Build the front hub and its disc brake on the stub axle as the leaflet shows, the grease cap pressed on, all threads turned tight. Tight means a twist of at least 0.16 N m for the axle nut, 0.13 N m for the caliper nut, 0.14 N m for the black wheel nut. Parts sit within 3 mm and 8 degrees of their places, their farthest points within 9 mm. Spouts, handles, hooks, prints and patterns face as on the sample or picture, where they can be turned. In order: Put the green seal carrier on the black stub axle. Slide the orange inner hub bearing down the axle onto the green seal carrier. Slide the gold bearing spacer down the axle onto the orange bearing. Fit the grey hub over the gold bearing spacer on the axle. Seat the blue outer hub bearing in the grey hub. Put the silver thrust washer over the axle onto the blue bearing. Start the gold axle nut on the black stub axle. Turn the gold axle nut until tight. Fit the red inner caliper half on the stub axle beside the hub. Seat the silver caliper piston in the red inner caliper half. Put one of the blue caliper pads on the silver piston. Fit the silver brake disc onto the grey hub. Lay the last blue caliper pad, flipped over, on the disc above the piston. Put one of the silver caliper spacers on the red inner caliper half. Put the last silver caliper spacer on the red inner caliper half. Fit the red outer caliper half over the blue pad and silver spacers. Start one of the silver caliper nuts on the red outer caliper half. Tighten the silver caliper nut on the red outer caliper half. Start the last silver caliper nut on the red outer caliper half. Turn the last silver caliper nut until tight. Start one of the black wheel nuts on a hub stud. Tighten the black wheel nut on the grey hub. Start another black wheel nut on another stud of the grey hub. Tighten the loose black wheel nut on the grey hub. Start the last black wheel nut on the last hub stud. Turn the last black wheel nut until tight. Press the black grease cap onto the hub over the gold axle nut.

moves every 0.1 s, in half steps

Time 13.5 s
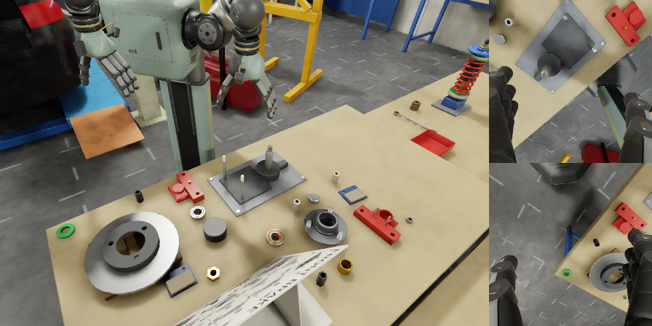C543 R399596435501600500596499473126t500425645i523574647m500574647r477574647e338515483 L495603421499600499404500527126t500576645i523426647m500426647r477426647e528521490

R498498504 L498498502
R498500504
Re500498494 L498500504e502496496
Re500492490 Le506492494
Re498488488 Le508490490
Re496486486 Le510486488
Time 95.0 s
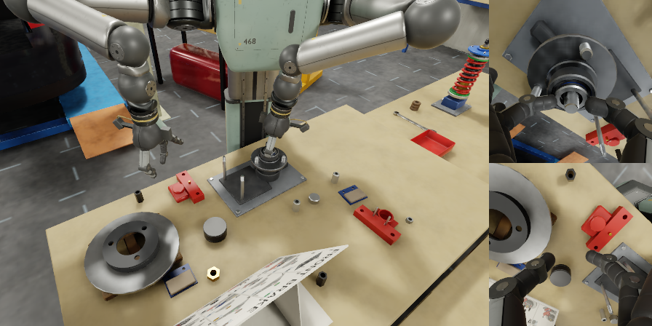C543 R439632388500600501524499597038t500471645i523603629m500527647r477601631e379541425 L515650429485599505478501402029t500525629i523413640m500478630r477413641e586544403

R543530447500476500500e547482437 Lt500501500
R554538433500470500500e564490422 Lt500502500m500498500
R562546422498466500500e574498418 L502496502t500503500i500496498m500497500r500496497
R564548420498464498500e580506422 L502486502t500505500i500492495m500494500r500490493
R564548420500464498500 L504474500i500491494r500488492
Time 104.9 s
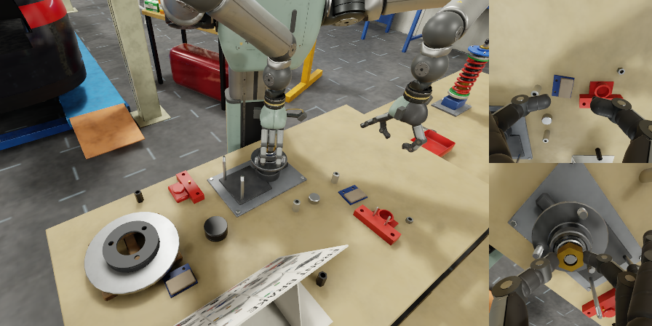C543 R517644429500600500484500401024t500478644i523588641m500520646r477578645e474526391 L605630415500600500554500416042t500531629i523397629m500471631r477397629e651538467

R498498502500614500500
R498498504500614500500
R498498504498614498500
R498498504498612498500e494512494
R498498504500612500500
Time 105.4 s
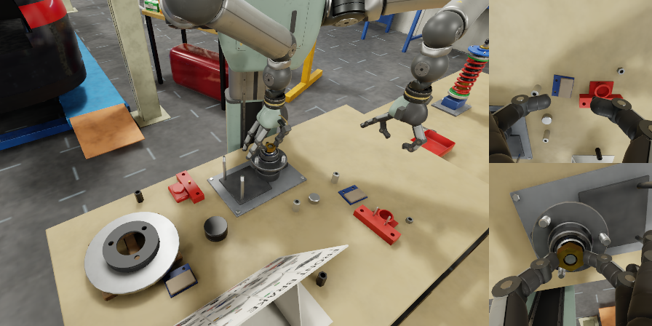C543 R517644429500600500406500466024t500478644i523588641m500520646r477578645e472530389 L605630415500600500554500416042t500531629i523397629m500471631r477397629e651538467

R498498504500614500500
R498498504500614500500
R498500504500612498500e494512496
R498500504498614498500
R498498504498614500500
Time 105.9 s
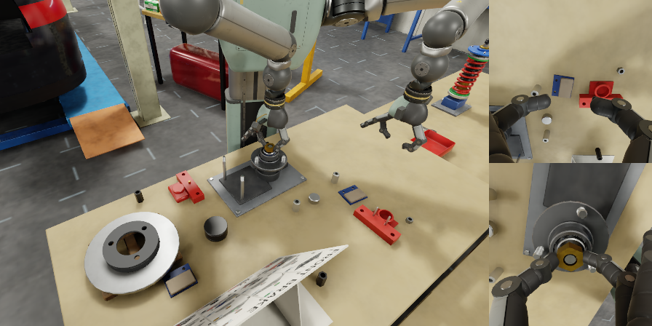C543 R517644429500600500424500565024t500478645i523588641m500520646r477578645e470534388 L605630415500600499554500416042t500531629i523397629m500471631r477397629e651538467

R498498504500614500500
R498500502500614500500
R498500504500614498500e494514496
R498498504498614498500
R498498504498614500500
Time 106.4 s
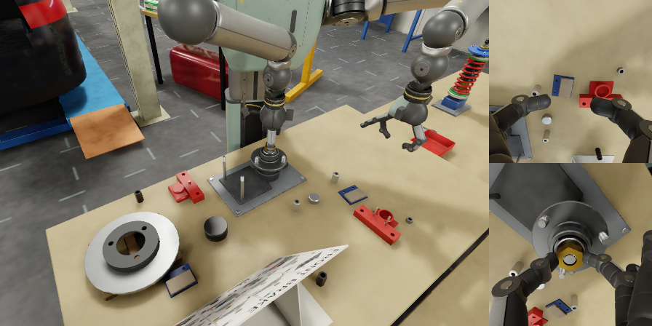C543 R517644429500600500520500598024t500478645i523588641m500519646r477578645e469538387 L605630415500600499554500416042t500531629i523397629m500471631r477397629e651538467

R498500502500614500500
R498500502500612500500
R498498502500614500500e496512498
R498498502500614500500
R498500504498608500500t500513496m500481493e504484502
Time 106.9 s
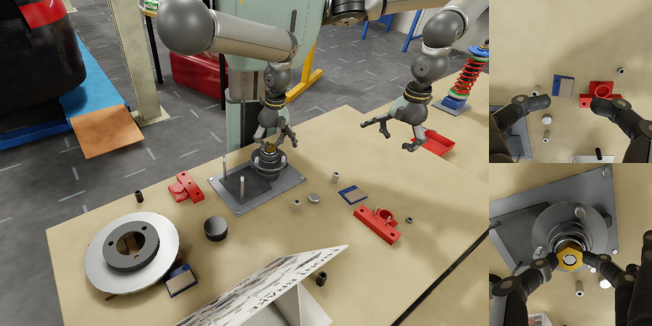C543 R517644429500600500595500530024t500478645i523588641m500519646r477578645e467542385 L605630415500600499554500416042t500531629i523397629m500471631r477397629e651538467

R498500504498580500500t500505499m500493498e510476506
R498498504500546500500t500499500m500500501
R498500502500522500500m500501500
R498500502t500499500
Rm500500499
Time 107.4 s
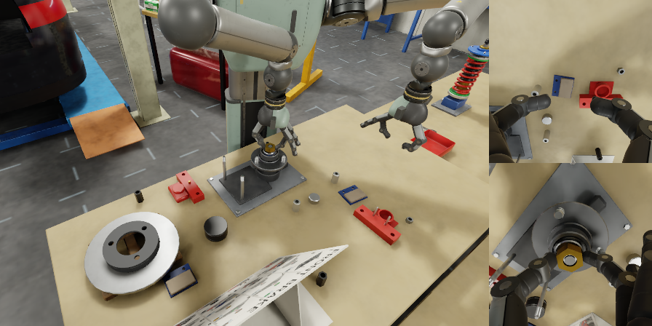C543 R517644429500600500599500488029t500475645i523588641m500522647r477578645e469540386 L605630415500600499554500416042t500531629i523397629m500471631r477397629e651538467

Rt500497499m500502499
Rt500493499i500505497m500507499r500508496
Ri500508494m500507500r500514492
Rt500496500i500511491r500515491
R496498502500470500500t500499500i500510492r500513491
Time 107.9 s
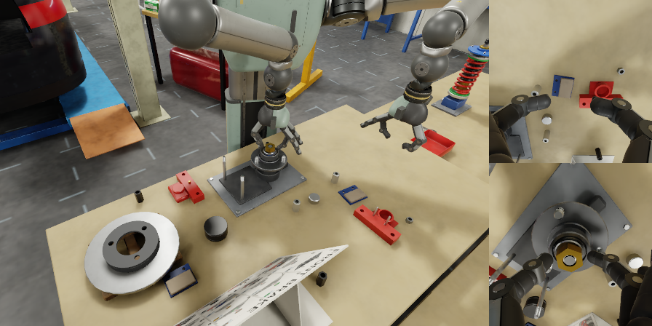C543 R517644429500600500600500491041t500470645i523596635m500528646r477591638e469540386 L605630415500600499554500416042t500531629i523397629m500471631r477397629e651538467

R496498502500422500500i500508494r500512491
R498500502500392500500r500509493e502484502
R498500502502384500500i500502498
R496500502502384500500r500503498e504482506
R498498502500384500500i500502498
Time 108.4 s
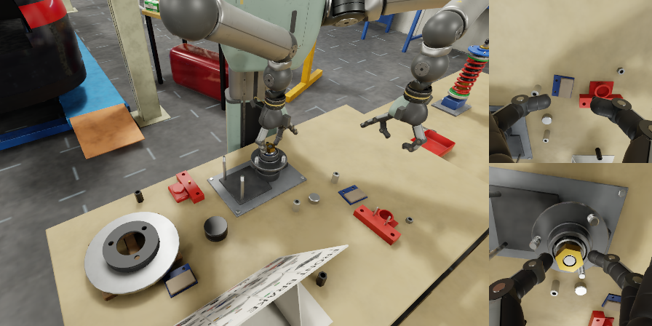C543 R517644429500600500561500579041t500470645i523600631m500529646r477603629e469536387 L605630415500600499554500416042t500531629i523397629m500471631r477397629e651538467

R498498502500384500500i500503497
R496500502500384500500
R496498500500384500500r500501499e504484506
R498498502502384500500
R498498502502384500500e502480506
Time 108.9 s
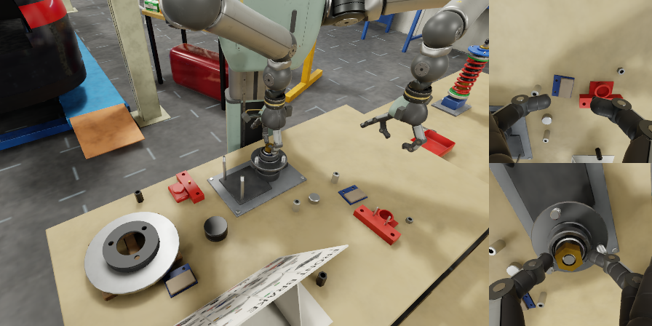C543 R517644430500600500458500591041t500470645i523600631m500529646r477602630e471532389 L605630415500600500554500416042t500531629i523397629m500471631r477397629e651538467

R498500500500382500500
R496500502500384500500
R498498502500384500500e506484506
R498498500500382500500
R498500500502384500500e506482508
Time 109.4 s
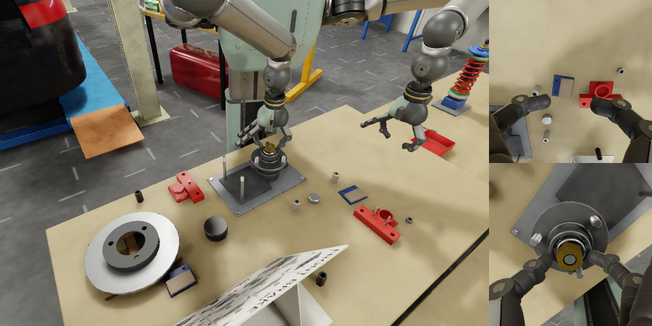C543 R517644429500600500400500505041t500470645i523600631m500529646r477601630e473527390 L605630415500600499554500416042t500531629i523397629m500471631r477397629e651538467

R498500502502384500500
R498498502500382500500
R496498502500384500500
R498498500500384500500e506482510
R498498502502384500500
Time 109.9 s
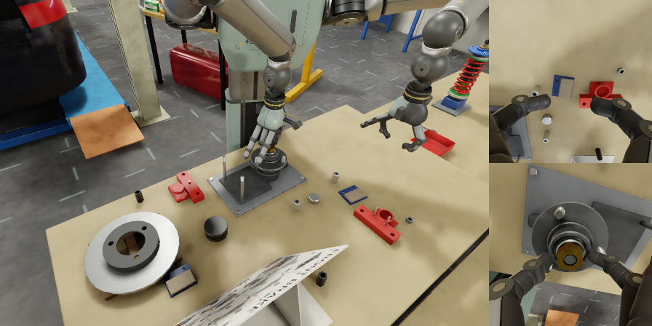C543 R517644429500600500450500414041t500470645i523600631m500529646r477601630e475523393 L605630415500600500554500416042t500531629i523397629m500471631r477397629e651538467

R498498502502384500500
R498500500500382500500e512484512
R498500502500384500500i500502498
R500498502500406500500t500503500m500497500
R498498502502440500500t500507500m500493500
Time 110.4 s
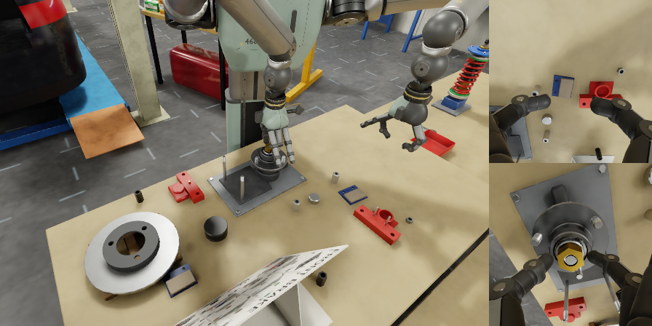C543 R517644429500600500543500410039t500471645i523599632m500527646r477601630e478519396 L605630415500600499554500416042t500531629i523397629m500471631r477397629e651538467

R498500500500470500500t500509500i500503497m500496500
R498500500500490500500t500504500m500496500
R498498502500498500500t500504500m500496500
Rt500499500m500496500
Rt500502499i500503497m500497499r500501499
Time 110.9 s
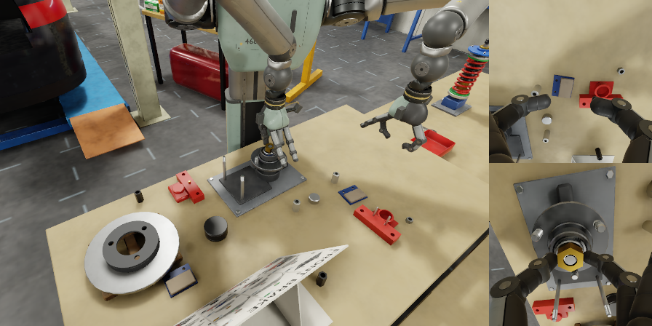C543 R517644429500600500551500414028t500476645i523599632m500522647r477601630e478518396 L605630415500600499554500416042t500531629i523397629m500471631r477397629e651538467

R496500502500530500500t500509498i500501499m500488496r500499501e500502500
R496500502500576500500t500515495i500498502m500479492r500496504
R496498502498606498500t500516494i500495504m500477490r500493506
R496498502498614498500t500517494i500494504m500476490r500492506
R496498502500614500500i500494504r500493505e492514492
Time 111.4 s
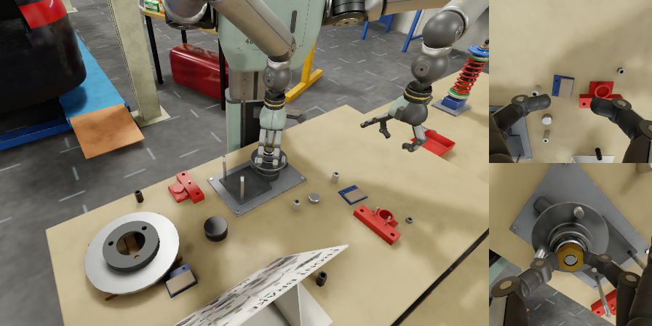C543 R517644429500600500474500403024t500478644i523592637m500520646r477594637e476521394 L605630415500600499554500416042t500531629i523397629m500471631r477397629e651538467

R496498502500616500500i500495504r500494504
R496498502498616500500i500493504r500494504
R496498502498616500500m500476490r500494504
R496498502500616500500e492516492
R496498504500616500500i500496502
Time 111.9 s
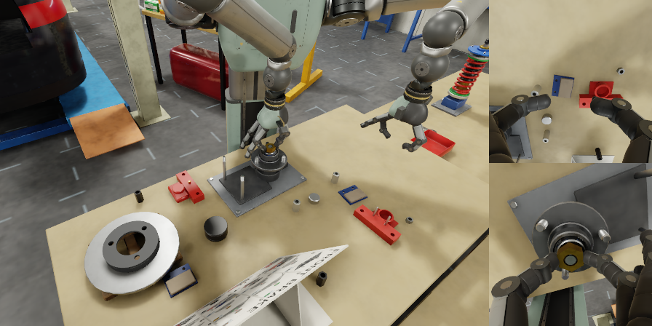C543 R517644429500600500403500477024t500478644i523584642m500520646r477586642e474525391 L605630415500600499554500416042t500531629i523397629m500471631r477397629e651538467

R496498504498616500500i500495502
R496498504498616500500e496518494
R496498504500616500500i500496502
R496498504500616500500e492514494
R496498504498616500500
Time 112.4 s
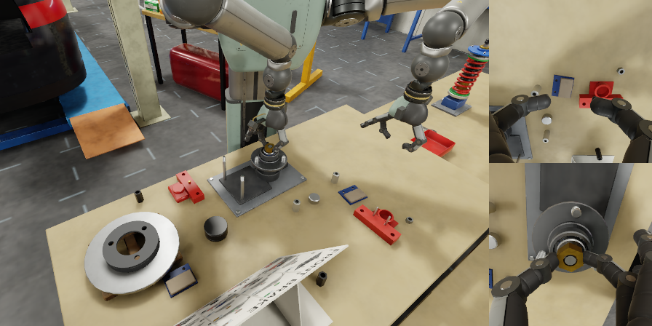C543 R517644429500600500435500576024t500478644i523579645m500520646r477585642e472530389 L605630415500600500554500416042t500531629i523397629m500471631r477397629e651538467

R498498504498614500500
R498498504500614500500
R498498504500616498500e492514494
R498498504498616498500
R498500504500616500500
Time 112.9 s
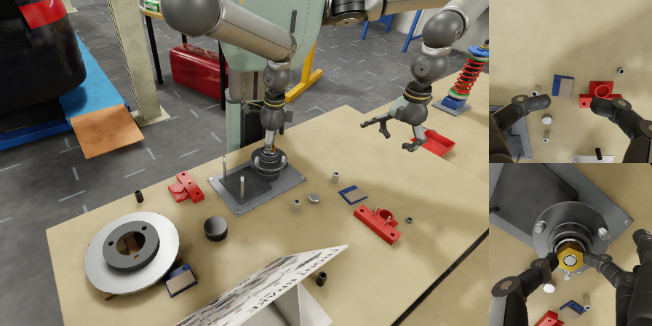C543 R517645429500600500536500593024t500478644i523578645m500520646r477585642e470534388 L605630415500600499554500416042t500531629i523397629m500471631r477397629e651538467

R498498504500616500500e496516496
R498498504500616500500
R498500504500616500500
R498498502500616498500t500516494i500499500m500478491e492514498
R498498502498594498500t500508498m500489497
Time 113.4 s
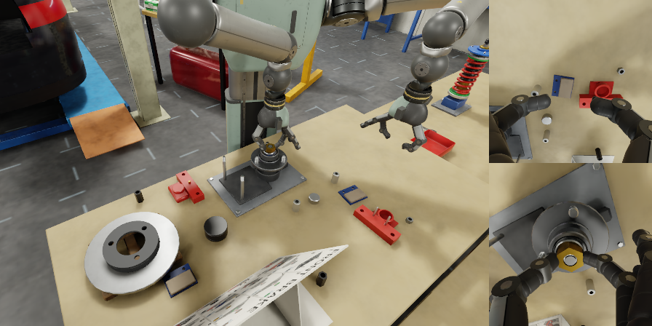C543 R517645429500600500599500514024t500478644i523578645m500520646r477585642e468539386 L605630415500600500554500416042t500531629i523397629m500471631r477397629e651538467

R498498502498562500500t500499500i500501500m500499500
R498498502500532500500i500501500m500501500
Rt500499500
R498500502
Rt500499500m500501500
Rt500495500i500503499m500505500r500502499
